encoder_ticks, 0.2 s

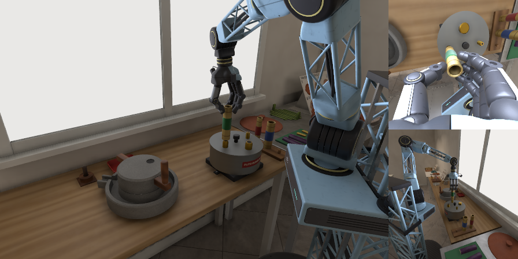R joints -60 36 -105 127 30 69 82, 426 -175 315, -12 -6 -99, -78 -61 13, 30, tips 0 -25 175, 30 16 177, 0 28 179, -30 17 177. Torso joints 524. Camera 361 797 657, 19 -89 -42, -98 -21 2
1364,2458,854,3488,2384,2833,2977,30,0,-25,175,30,16,177,0,28,179,-30,17,177,524

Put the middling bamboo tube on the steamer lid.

1366,2462,861,3493,2387,2826,2978,15,0,-17,173,30,16,177,0,14,175,-30,17,177,524
